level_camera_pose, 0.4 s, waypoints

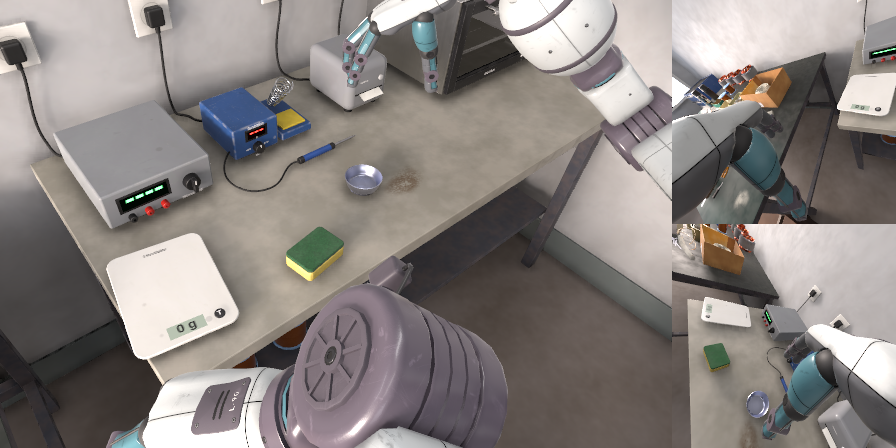R 117 437 772, 0 100 0, -100 0 10, 114, tips 21 -9 153, 30 124 155, 6 126 154. L -70 460 153, 0 100 0, 99 0 -10, 119, tips 22 14 152, 30 -130 154, 6 -130 154. Camera 1476, 3 72 69, 100 -5 0
R529609443500600500400500510114t500500500i500500500m500500500 L482615288500600500599500490119t500500500i500500500m500500500

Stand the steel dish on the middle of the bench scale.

R525632448500600500400500510105t500503501i500499500m500497500
